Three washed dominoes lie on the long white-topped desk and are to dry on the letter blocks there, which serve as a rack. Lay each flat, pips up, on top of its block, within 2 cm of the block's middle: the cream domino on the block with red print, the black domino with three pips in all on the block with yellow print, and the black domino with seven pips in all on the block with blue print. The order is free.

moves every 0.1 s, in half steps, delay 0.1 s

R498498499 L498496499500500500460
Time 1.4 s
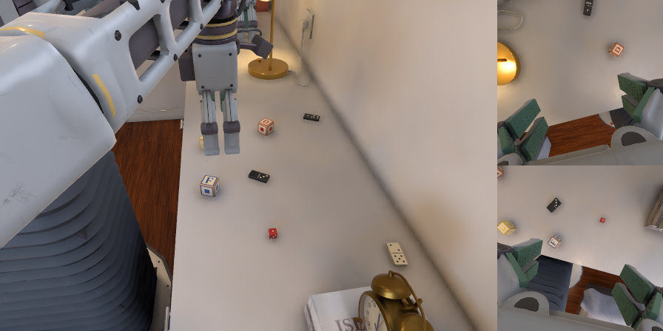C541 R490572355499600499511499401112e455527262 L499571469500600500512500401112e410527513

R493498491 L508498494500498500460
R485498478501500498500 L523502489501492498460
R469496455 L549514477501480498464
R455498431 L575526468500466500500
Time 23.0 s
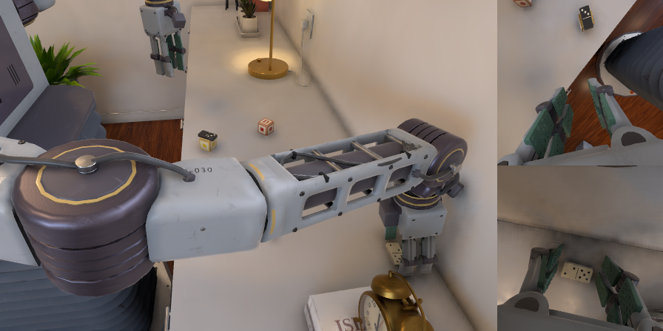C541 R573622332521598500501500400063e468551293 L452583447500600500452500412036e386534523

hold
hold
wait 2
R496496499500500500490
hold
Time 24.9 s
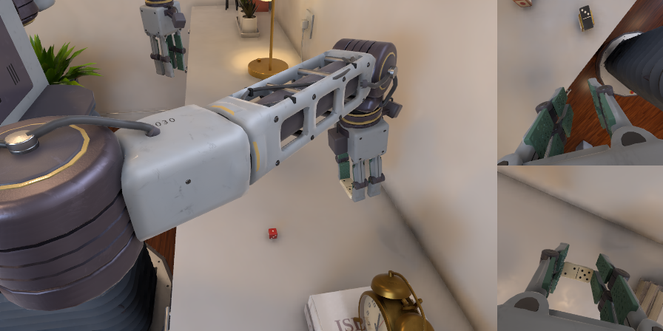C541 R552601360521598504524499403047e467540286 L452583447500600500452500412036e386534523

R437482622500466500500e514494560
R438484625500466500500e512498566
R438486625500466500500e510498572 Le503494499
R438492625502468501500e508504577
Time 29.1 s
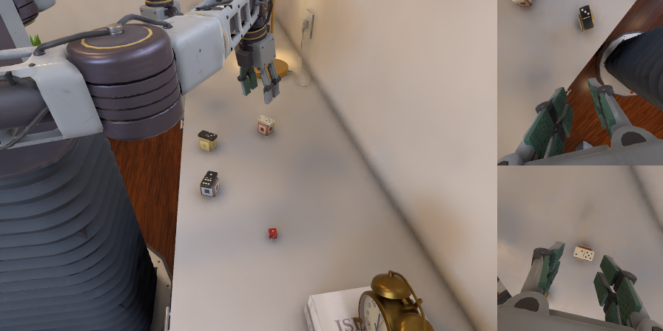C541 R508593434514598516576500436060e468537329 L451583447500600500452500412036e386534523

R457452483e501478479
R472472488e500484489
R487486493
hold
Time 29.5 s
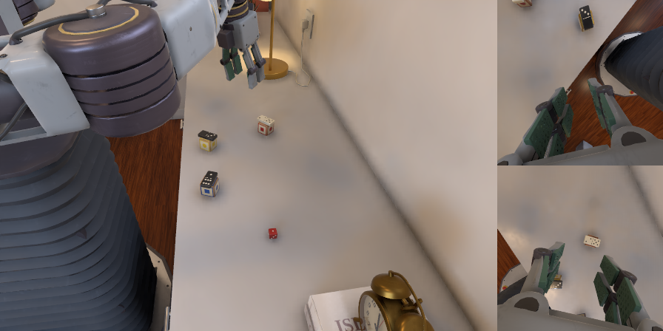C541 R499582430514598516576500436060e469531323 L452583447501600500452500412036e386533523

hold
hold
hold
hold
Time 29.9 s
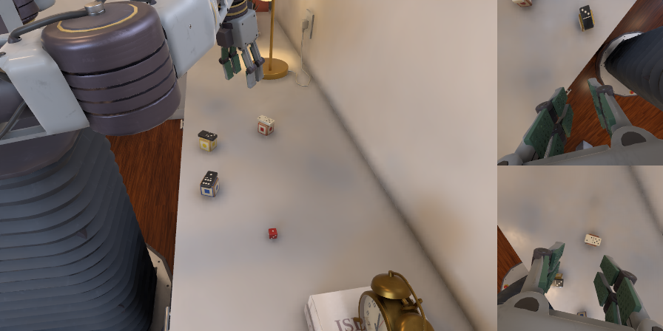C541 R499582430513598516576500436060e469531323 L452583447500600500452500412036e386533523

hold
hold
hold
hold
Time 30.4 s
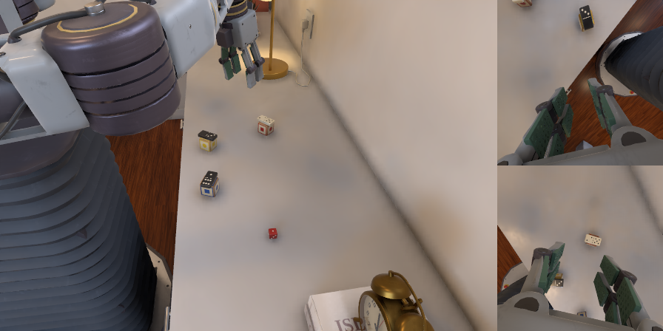C541 R499582430513598516576500436060e469531323 L452583447501600500452500412036e386533523

done
